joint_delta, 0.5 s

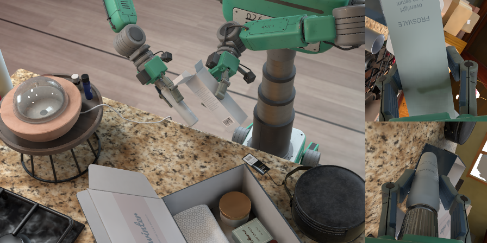R joints 139 41 34 110 -1 -27 14, 524 -158 202, 23 77 -60, 16 58 80, 33. L joints 125 1 69 104 -136 -94 63, 571 -18 310, 98 15 -16, 3 62 79, 52. Torso joints 334. Camera 1538 407 1386, -59 -32 -74, -44 90 -3

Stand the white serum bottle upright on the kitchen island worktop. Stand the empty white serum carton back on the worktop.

R562301393450464426608494 L403528542512460506683497
